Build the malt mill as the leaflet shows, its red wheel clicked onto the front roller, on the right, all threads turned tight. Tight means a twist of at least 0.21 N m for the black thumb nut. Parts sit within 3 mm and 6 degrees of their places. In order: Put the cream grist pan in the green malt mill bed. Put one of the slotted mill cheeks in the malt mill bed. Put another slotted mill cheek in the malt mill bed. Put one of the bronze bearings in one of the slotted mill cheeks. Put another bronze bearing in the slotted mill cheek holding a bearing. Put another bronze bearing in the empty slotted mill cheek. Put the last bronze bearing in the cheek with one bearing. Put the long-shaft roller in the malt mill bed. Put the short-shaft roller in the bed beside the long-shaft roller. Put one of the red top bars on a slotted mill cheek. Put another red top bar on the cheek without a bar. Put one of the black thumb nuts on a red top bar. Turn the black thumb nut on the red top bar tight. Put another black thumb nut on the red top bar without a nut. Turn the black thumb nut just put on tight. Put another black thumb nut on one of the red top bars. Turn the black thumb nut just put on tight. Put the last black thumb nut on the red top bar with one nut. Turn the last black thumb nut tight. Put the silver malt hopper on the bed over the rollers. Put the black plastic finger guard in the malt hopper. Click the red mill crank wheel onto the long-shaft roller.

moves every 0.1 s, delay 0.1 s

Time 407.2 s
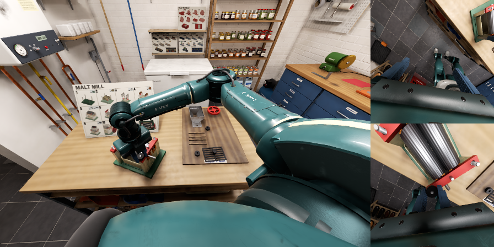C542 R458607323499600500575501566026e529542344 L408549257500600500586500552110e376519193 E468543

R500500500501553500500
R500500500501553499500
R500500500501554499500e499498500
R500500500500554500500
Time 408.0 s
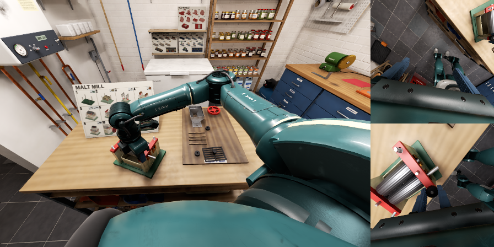C542 R457607323499600501569501428026e529543344 L408549257500600500586500552110e376519193 E468543

hold
hold
R500500500500500500510
R500500500500500500509
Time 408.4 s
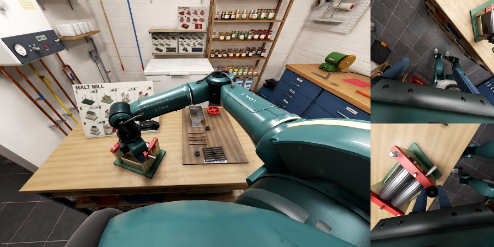C542 R457607323499600501566501425026e529543344 L408549257500600500586500552110e376519193 E468543

hold
hold
R500500500500496500500
R500500500500478500500
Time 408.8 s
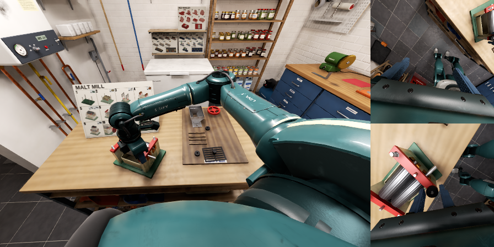C542 R457607323499600501566501425035e529543344 L408549257500600500586500552110e376519193 E468543

R500500500500459500500
R500500500500450499500
R500500500500448499500
R500500500500447500500
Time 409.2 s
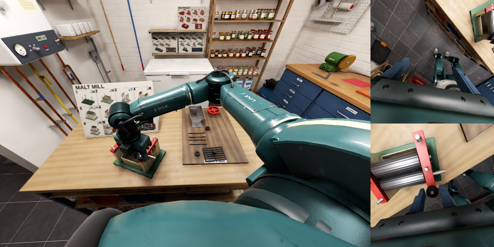C542 R457607323500600501597500475035e529542344 L408549257500600500586500552110e376519193 E468543

R501500500500447500500
R501500500500448500500e499494500
R500500500500448500500
R500500500500448500500
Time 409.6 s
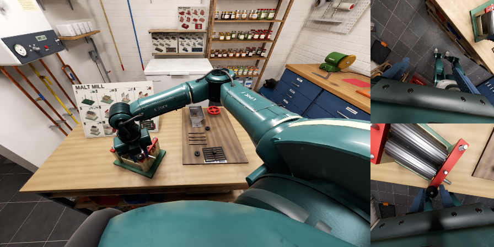C542 R458607323500600501586500551035e529541344 L408549257500600500586500552110e376519193 E468543

R501500500499448500500
R500500501499448500500
R500500501500448500500
R500500500500448500500
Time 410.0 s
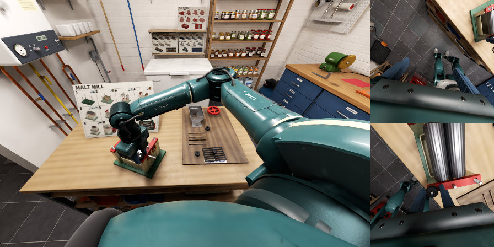C542 R458607323499600500525500597035e529541344 L408549257500600500586500552110e376519193 E468543

R500500500500448500500
R500500500500448499500
R500500500500448499500
R500500500500448500500
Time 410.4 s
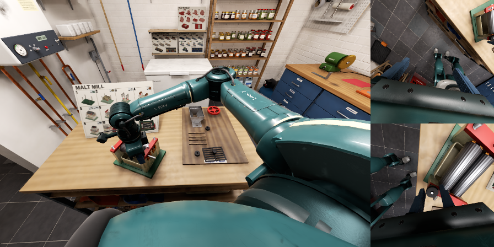C542 R458607323500600501450499587035e529540344 L408549257500600500586500552110e376519193 E468543

R500500501500447500500e500496500
R500500501500447500500
R499500500499448500500
R499500500499448499500
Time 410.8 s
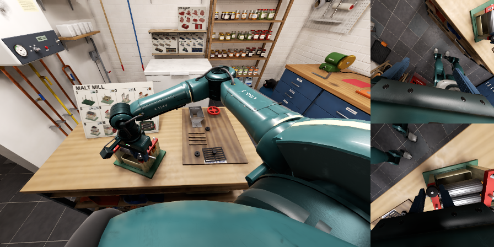C542 R458607323499600501403499526035e529540344 L408550257500600500586500552110e376519193 E468543

R499500500500448500500
R500500500500448500500
R500500500500448500500
R500500500500448500500
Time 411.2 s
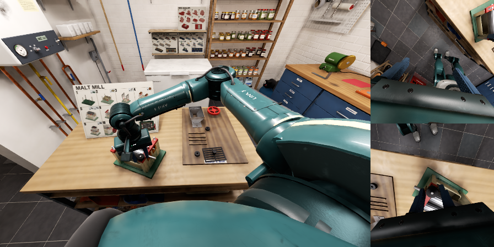C542 R458608323499600501413500451035e528540344 L408550257500600500586500552110e376519193 E468543

R500500500500448500500
R500500500500448499500
R500500500500451499500
R500500500500469500500
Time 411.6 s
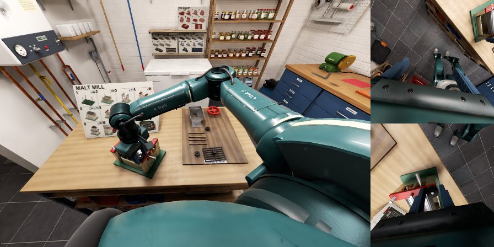C542 R457608323500600501472501404035e528539344 L408550257500600500586500552110e376519193 E468543

hold
hold
R500500500500500500465
hold
